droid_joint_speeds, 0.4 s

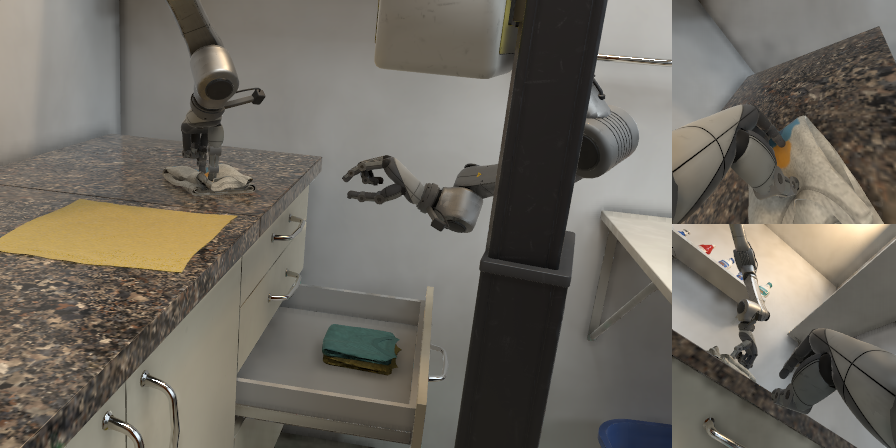R joints -46 -1 23 107 145 -62 -127, 269 -304 422, 92 19 -34, 33 7 94, 8, tips 16 33 134, 17 68 135, 7 47 80, -11 44 71. L joints 96 7 -116 81 -134 29 -86, 534 -172 435, -4 -5 -100, -76 64 0, 33, tips 13 -17 134, 16 -85 135, 7 -47 80, -11 -44 71. Torso joints 847. Base. Camera -152 1000 742, 31 -91 -28, -93 -35 8

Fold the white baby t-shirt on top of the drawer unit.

[0.00, 0.00, 0.00, 0.00, 0.00, 0.00, 0.00, 0.92, 0.000, 0.000, 0.000, 0.000, 0.000, 0.000, 0.000, 0.000, 0.000, 0.000, 0.000, 0.000, -0.07, -0.05, 0.15, 0.09, -0.04, 0.46, 0.31, 0.68, 0.000, 0.000, 0.000, 0.000, 0.000, 0.000, 0.000, 0.000, 0.000, 0.000, 0.000, 0.000, 0.000, 0.000, 0.000, 0.000]
